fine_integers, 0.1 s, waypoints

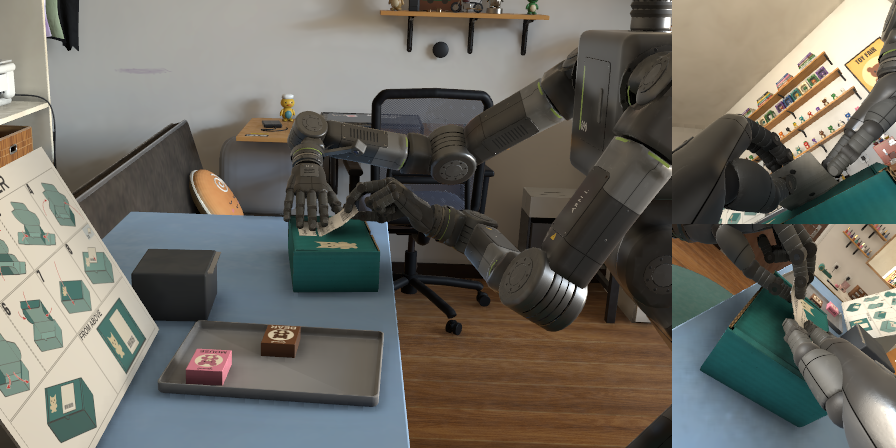R 532 -153 892, -2 22 -97, -9 97 22, 33, tips 56 103 74, 26 148 92, 5 156 99, -17 146 96, -40 123 85. L 464 -67 962, 94 10 -32, -32 -7 -95, 0, tips 15 -44 123, 23 -56 124, 6 -57 123, -10 -43 56, -22 -42 51. Base. Camera 456 1343 1341, 2 -96 -27, -100 -3 3
53194,-15268,89167,1471,-31128,-3531,3325,5556,10346,7428,2643,14754,9193,502,15587,9900,-1698,14606,9597,-4021,12255,8540,46419,-6663,96177,-15374,13313,-9882,0,1479,-4399,12319,2334,-5619,12428,625,-5689,12338,-1010,-4310,5588,-2185,-4171,5072,0,0,0

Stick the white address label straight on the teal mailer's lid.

53067,-15323,87705,1471,-31133,-3229,1992,5556,10340,7434,2719,14530,9519,463,15326,10185,-1796,14440,9728,-3975,12289,8521,46456,-6684,96215,-15254,13204,-9979,0,1504,-4856,12165,2250,-5214,12273,548,-5411,12210,-1022,-4336,5571,-2147,-4171,5069,-26,-88,-1
